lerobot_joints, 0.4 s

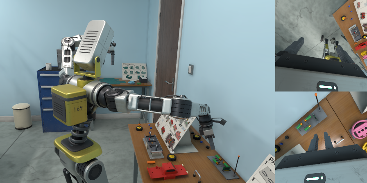R joints 105 74 -123 85 -105 66 -103, 458 -543 164, 17 -30 -94, -87 -49 0, 21. L joints -23 141 40 77 135 -103 21, 421 312 519, 0 0 -100, 0 -100 0, 110. Torso joints 459. Base. Camera -522 -882 721, 71 65 -27, 69 -73 4
{"right_j1.pos": 105.0, "right_j2.pos": 73.9, "right_j3.pos": -123.1, "right_j4.pos": 85.1, "right_j5.pos": -105.0, "right_j6.pos": 65.7, "right_j7.pos": -102.7, "right_grip.pos": 19, "left_j1.pos": -22.8, "left_j2.pos": 141.1, "left_j3.pos": 40.0, "left_j4.pos": 77.4, "left_j5.pos": 134.7, "left_j6.pos": -103.2, "left_j7.pos": 21.2, "left_grip.pos": 100, "t1.pos": 459.1, "forward.pos": 0.0, "left.pos": 0.0, "turn_left.pos": 0.0}

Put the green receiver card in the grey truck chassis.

{"right_j1.pos": 90.4, "right_j2.pos": 65.9, "right_j3.pos": -122.5, "right_j4.pos": 63.4, "right_j5.pos": -96.9, "right_j6.pos": 42.9, "right_j7.pos": -128.7, "right_grip.pos": 19, "left_j1.pos": -22.8, "left_j2.pos": 141.1, "left_j3.pos": 40.0, "left_j4.pos": 77.4, "left_j5.pos": 134.6, "left_j6.pos": -103.2, "left_j7.pos": 21.2, "left_grip.pos": 100, "t1.pos": 459.1, "forward.pos": -0.1, "left.pos": 0.1, "turn_left.pos": 0.0}
